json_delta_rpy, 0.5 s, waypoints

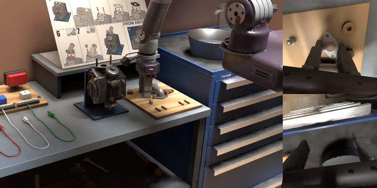R 314 -155 222, 0 0 -100, 0 100 0, 94. L 455 224 24, -1 0 -100, 95 -31 -1, 35. Base. Camera -792 1210 703, 72 -56 -40, -59 -80 6

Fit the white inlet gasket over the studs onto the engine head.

{"right": {"position": {"x": 0.1, "y": 0.1, "z": 0.1}, "rotation": {"roll": 0.0, "pitch": -0.1, "yaw": 0.0}}, "left": {"position": {"x": 0.5, "y": 3.3, "z": 4.5}, "rotation": {"roll": -0.1, "pitch": 0.3, "yaw": 0.1}, "grip": 0.32}, "base": {"forward": 0.1, "left": 0.0, "turn_left": 0.0}}
